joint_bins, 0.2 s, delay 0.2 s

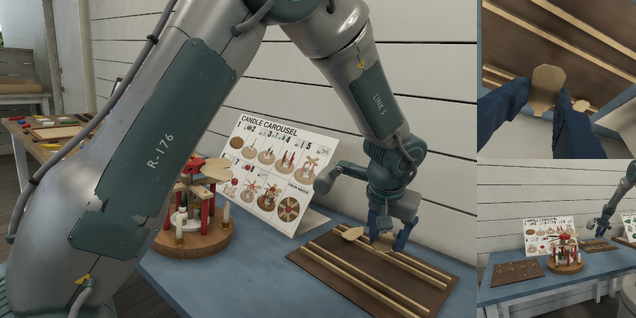R joints 30 26 104 18 29 -34, 589 -273 96, 40 -5 -91, 18 98 2, 34. Torso joints 59. Base. Camera -73 -248 442, 84 44 -31, 48 -87 7

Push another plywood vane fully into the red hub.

115 106 153 116 122 131 75 128 128 128 128
